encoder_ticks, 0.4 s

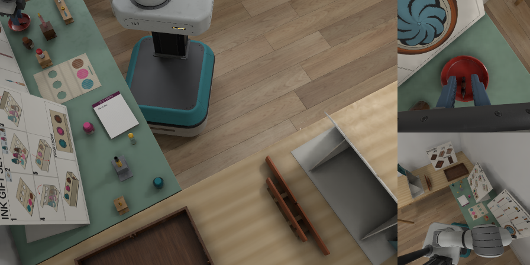R joints 78 39 116 -1 14 -169, 169 -497 36, 4 -17 -98, -100 -3 -3, 24. Torso joints 502. Base. Camera 1018 297 1206, -38 -5 -92, -13 99 0
2931,2495,3373,2041,2207,127,24,502,0,0,2048

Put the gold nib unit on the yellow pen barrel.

2931,2490,3373,2042,2212,127,24,502,0,0,2048
